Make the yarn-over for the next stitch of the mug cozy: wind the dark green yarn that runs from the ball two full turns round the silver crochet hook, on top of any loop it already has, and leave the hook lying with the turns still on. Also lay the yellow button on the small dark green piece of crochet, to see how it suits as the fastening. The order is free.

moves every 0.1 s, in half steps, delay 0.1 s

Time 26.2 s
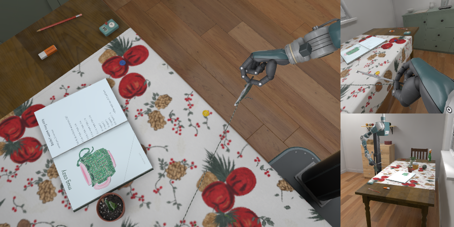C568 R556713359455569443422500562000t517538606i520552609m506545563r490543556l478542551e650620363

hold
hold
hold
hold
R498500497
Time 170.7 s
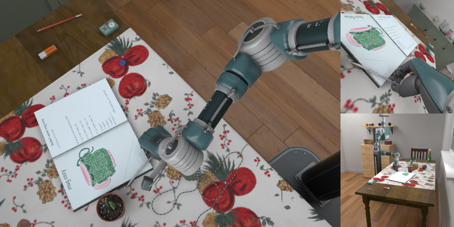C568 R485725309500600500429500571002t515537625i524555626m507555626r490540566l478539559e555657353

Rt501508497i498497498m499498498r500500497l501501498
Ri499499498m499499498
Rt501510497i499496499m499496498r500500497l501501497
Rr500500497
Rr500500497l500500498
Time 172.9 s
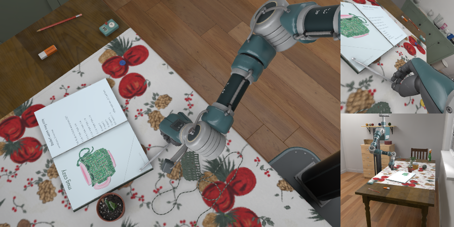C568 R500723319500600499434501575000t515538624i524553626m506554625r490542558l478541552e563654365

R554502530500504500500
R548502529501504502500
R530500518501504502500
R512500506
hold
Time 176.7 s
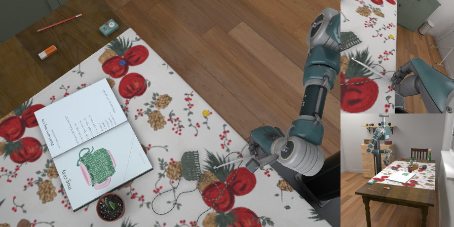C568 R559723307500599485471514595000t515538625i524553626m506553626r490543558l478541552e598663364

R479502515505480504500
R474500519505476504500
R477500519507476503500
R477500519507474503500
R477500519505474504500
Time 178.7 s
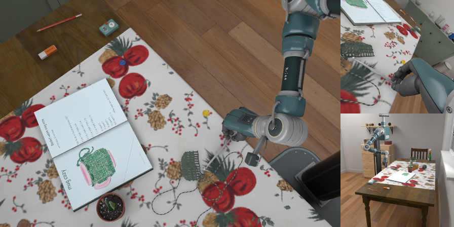C568 R542724321498600497425500566000t515538625i524553626m506553626r490543558l478541552e581647380

R497500490
R496498491t500509497m500497498
R496500491
R498500494
R500500497498500501500
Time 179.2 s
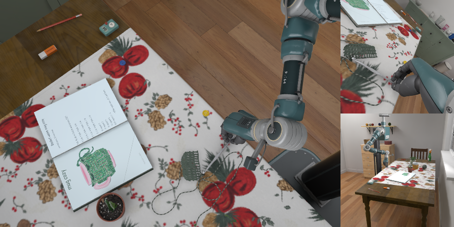C568 R541724318498600498425500566000t515538625i524553626m506554626r490543558l478541552e581649378

hold
hold
R500498500
R498498501
R497500500498500501500
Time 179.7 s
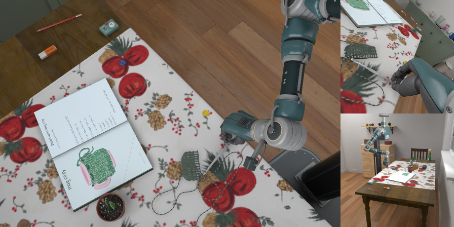C568 R541724318498600497425500566000t515538625i524553626m506554626r490543558l478541552e581649378

R496500498
R498500497
R496498495
R498500494
R498500494
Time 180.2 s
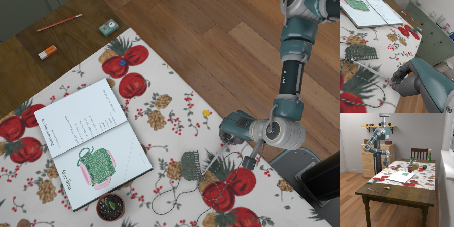C568 R540724318497600496425501566000t515538625i524553626m506554626r490543558l478541552e580649378

hold
hold
hold
R500496497503500498500
R499496496505500496500
R498496494505500496500
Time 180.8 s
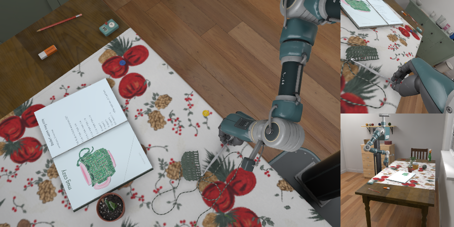C568 R540723317498600497425500566000t515538625i524553626m506554626r490543558l478541552e580650377

R499496496505500496500
R499496496e488500497
R498496494503500498500
R496496495
R498496494502500499500
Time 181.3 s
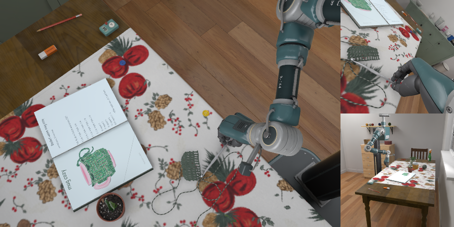C568 R539723316501600501425500566000t515538625i524553626m506554626r490543558l478541552e578651375

R500498497502500499500
hold
hold
hold
R504500502
R507500507
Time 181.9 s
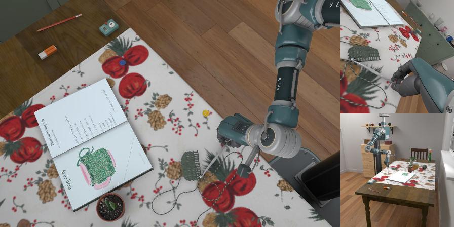C568 R539722316502600502425500566000t515538625i524553626m506554626r490543558l478541552e577652374

R509498509
R509498509
R507500507
R507500507
R510500507
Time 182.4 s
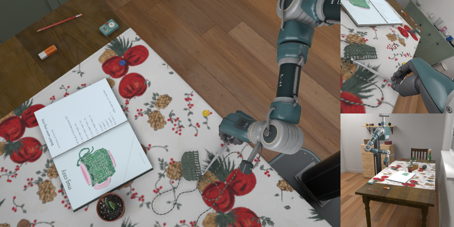C568 R540722318502600502425500566000t515538625i524553626m506554626r490543558l478541552e578650376

R510500507
hold
Rt502508498i499495498m500496499
hold
hold
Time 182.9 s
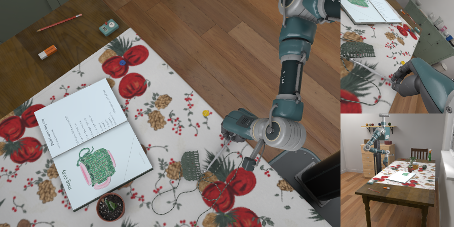C568 R542722320502600502425500566000t515538625i524553626m506554626r490543558l478541552e579649378

R499496498503500498500
R499492498505500496500
R498490497505500496500t501510497m500496498
R498492497506500495500t500506498m500497498
R498492497506500495500
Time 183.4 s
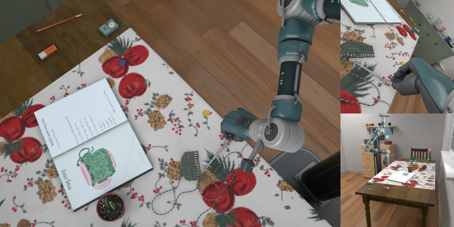C568 R541721320504600504425500566000t516542624i524551625m506551625r490543558l478541552e578650377

R498492497506500495500m500498499
R498492497505500494500
R498492497504500495500
R498494497505500496500t500502499i500498500m500499500l501500500
R498496497r500499501l501500501
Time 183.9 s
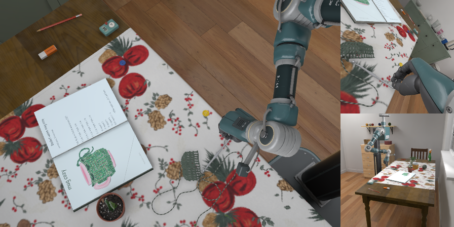C568 R540719319508599509425500566000t516542624i524551625m506551625r490543558l478541552e576651375

R496498495502500499500r500499502
R498498494t500503499i499498499l500499502
R498500494
R499500496r500500501
R496500495
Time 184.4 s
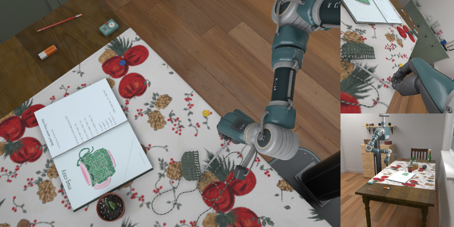C568 R539718318510599511425500566000t515541624i524550625m506551625r490542559l478540554e575652373

R496500495
R497502492
R497502492
R498500494
R498500494
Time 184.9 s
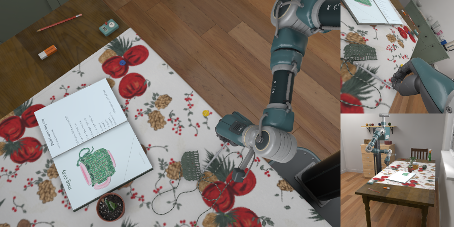C568 R538719317509599511425500566000t515541624i524551625m506551625r490542560l478540554e575654372

hold
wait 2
Rt500502500i500501501m500499499
Rt499490502i501514503m499494493r500500501
Rt499473504i499532504m498487476r500500502l501500501
Rt498458501i494545500m499490460l501500502
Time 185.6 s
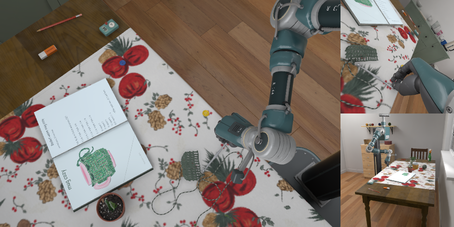C568 R538719316509599511425500566000t515540624i524554626m506549624r490542560l478540554e575654371

Rt501462499i492540496m500499459r499500503l500500502
Rt501470495m501504476
Rt501483496i496512496m501503491r500500502l500500502
Rm501502497r500500502
Rm501502497l500500502
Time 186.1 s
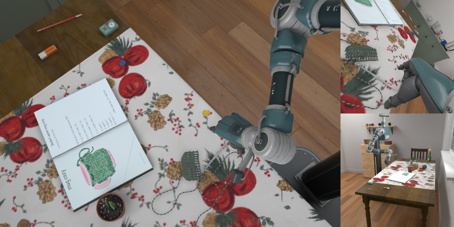C568 R538719316509599511425500566065t515491624i516601625m506542577r490541564l478540557e575654371

R501500502498500501500t500507501i499496501r500499502l500499502
R502504503490500510500t500513502i499490501
R506506505481500519500t500515500i500488501e513470535
R507506507476498522500t500513495i500493499l501500500
R507506507474498522500t500511489
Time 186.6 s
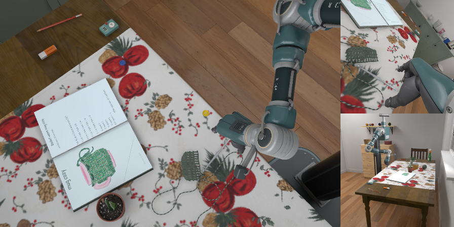C568 R538720317503600504425500566053t515500625i515593627m507544574r490541566l478539560e577651375

R506508505474500522500t501512484i500496491
R506508505476500522500t501509487i501490484
R506510505476500522500t501511491i501489483
R505512504478498521500t501510497i501490489
R504514502483498515500t501512499i501490496
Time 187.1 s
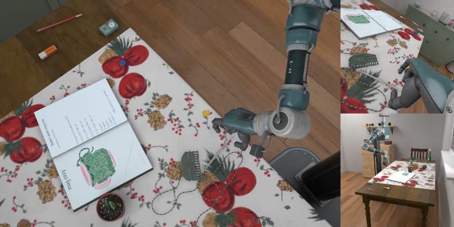C568 R539722318483597481424500565029t517517608i516579612m507544574r490540566l479539559e583643383

R503514500488500511500t501510500i501490500
R500516500488502511500t500506500i501488500
R502514499490500510500i501495500
R502508499494500505500t500502500i501495500
Rt500495499i501498499r500500499
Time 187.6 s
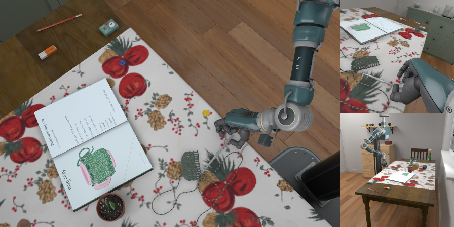C568 R539726318473591468424500565009t517530607i517564608m507544574r490540566l479539559e588642385

Rt500498498i501495498m500500497r500500497l500500498
Rt500501500i500499500m499500500r500499500l500500501
R500500497t500501500i500499500l500500501
Rt500503499i500497499m500500499r500500499l500501499
Rt500501500i499500500m500500501r500501501l501500500
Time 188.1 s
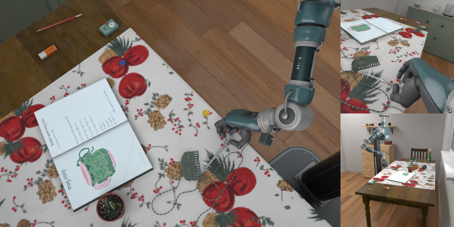C568 R539726318473590467424500565007t517530606i518562607m506544573r490540565l479539560e588642385

Rt501502500i500499500m501500500r500501500l500500499
R502506499t501500501i500501501m500500502l500500501
R502514499t500501501i500501501r500500501e493502497
R500518497e495506496
R499518498
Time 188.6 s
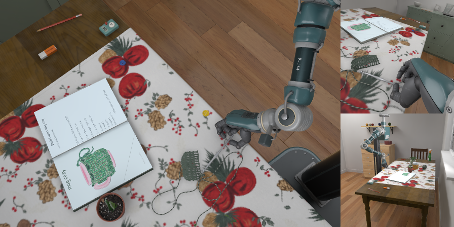C568 R539727318473591468424500565006t518531606i518561608m506544574r490541566l478539559e588643384

R500514497
hold
hold
hold
R500502500
R500504500
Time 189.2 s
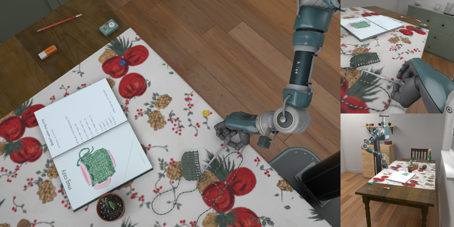C568 R539730318473590467424500565005t517532607i518562608m506544574r490540566l478539559e588645383

R502506499
R500506497
R500506497
R502506499
R502506499
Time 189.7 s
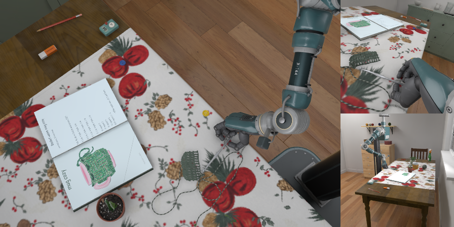C568 R539732318472590467424500565005t518532607i518562608m506544574r490540566l478539559e589645383

R500500500t500499500
hold
hold
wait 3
Rt500505500i500495500
hold
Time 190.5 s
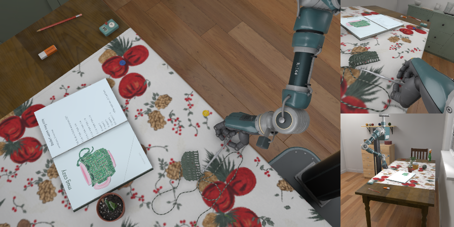C568 R539732318473591468424500565006t518532606i518562608m506544574r490540566l478539559e589645383

Ri501495500
Ri501494500
Rt500501500
Rt500501500i501494499
R503502498t500502500i501494499
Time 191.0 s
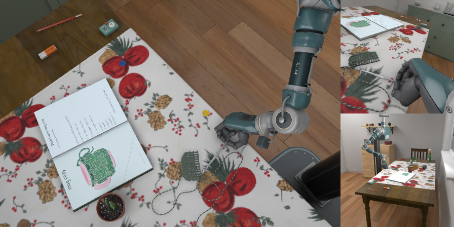C568 R539732318473591468424500565000t518537606i519554609m506544574r490540566l478539559e589645383

Rt500503500i501495499
Rt500501499i500497498r500500499
R500502497t500504497i500494496m500500498r500500498l501500498
Rt501507496i501492495m500500497r500500497
Rm500500497r500500497l501500497
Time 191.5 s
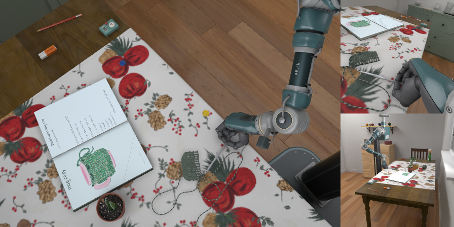C568 R539732318472590468424500565000t518537606i519552608m506544573r490540565l479540559e589645383

Rm500500497r500500497
R503498500m500500497r500500497l500500498
R504494505503500498500m500500497r500500497l500500498
R505490506506500498500
R504486505506500498500m500500497r500500497l500501498
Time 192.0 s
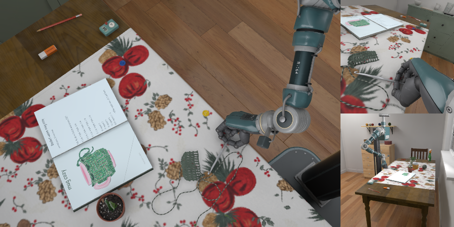C568 R539731319474591469424500565000t518537606i520552609m506544569r490540561l479540555e589645383

R502484503505500496500
R500482500506500495500m500500497r500501497l500501498
R497480500506500495500
R495478496506500495500m500500497l500501498
R496480495506500495500
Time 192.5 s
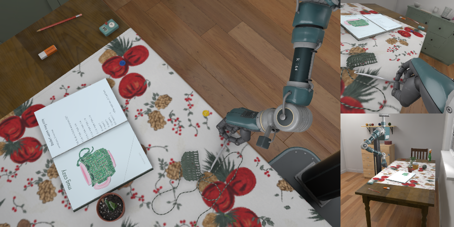C568 R540727320477594474424499565000t518537606i520552609m506544565r490541557l478541552e587643385

R496484495506500495500m500501498r499501499
R495488494505500496500
R494492492
R496496491r500502499
hold
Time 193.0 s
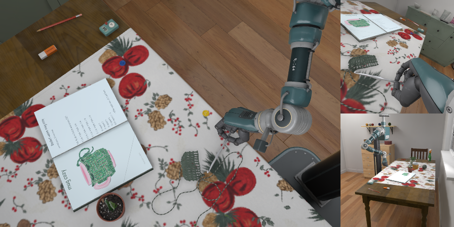C568 R538723318480595478424499565000t518537606i520552609m506545563r490542556l478542551e585643384

hold
hold
R497500502503500500500
R492500503504500499500
R491500501504500499500
R493500500503500498500e484496499
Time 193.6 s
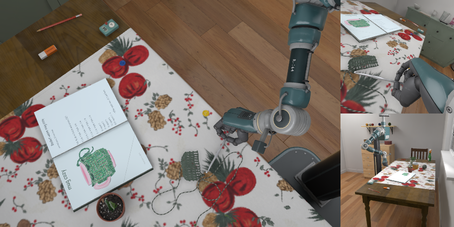C568 R537723319480596479424498565000t518537606i520552609m506545563r490543556l478542551e585643384

R494500499503500498500
R493500497
R495500494
R497500492
R497502492
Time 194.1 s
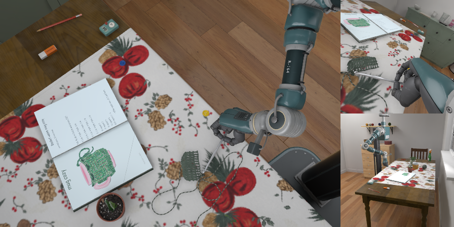C568 R535723318481596481424498565000t518537606i520552609m506545563r490543556l478542551e582644383

R497502492
R498500494
hold
hold
R499500496
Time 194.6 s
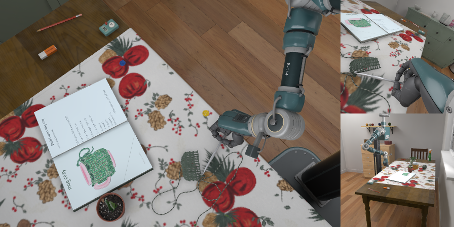C568 R534724317481596481424498565000t518537606i520552609m506545563r490543556l478542551e582645382

R498500494
R497500492
R498500494
R499500496
hold
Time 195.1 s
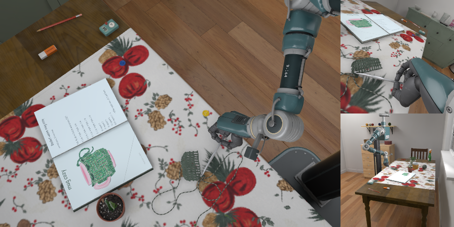C568 R534724316481596481424498565000t518537606i520552609m506545563r490543556l478542551e582646381

hold
R503502498
hold
R502502496
R501500494
R500500493
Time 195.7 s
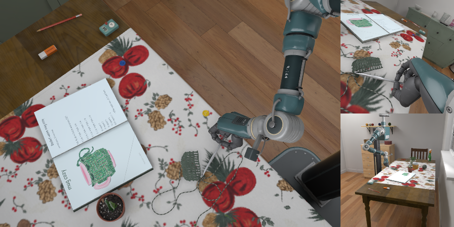C568 R534724316481596481424498565000t518537606i520552609m506545563r490543556l478542551e582647381

R498500494
hold
hold
hold
R497502492498500501500
R493506487495500504500
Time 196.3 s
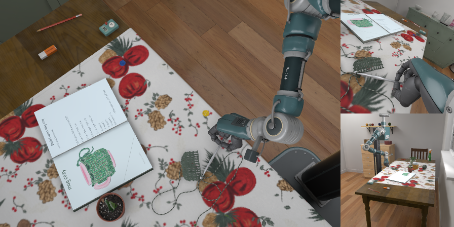C568 R533724315481596481424498565000t518537606i520552609m506545563r490543556l478542551e582647380

R492508486494500505500
R493506487495500504500
R492506486495498504500
R490506483495500504500
R490504480495500504500
